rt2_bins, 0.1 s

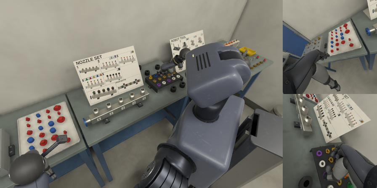R 389 -449 96, 0 0 -100, 94 33 0, 21, tips 17 22 106, 17 72 107, 6 43 75, -10 40 66, -21 39 60. L 471 389 168, 0 0 -100, -100 0 0, 96, tips 15 12 123, 21 -106 124, 4 -106 125, -13 -107 122, -28 -104 102. Base. Camera 56 359 761, 39 -60 -70, -83 -56 1

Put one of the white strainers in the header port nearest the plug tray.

0 128 128 126 128 128 128 197 128 128 128 128 128 128 128 128 128 128 128 128 128 128 128 128 128 128 128 128 128 0 128 128 128 128 128 128 128 128 128 128 128 128 128 128 128 128 128 128
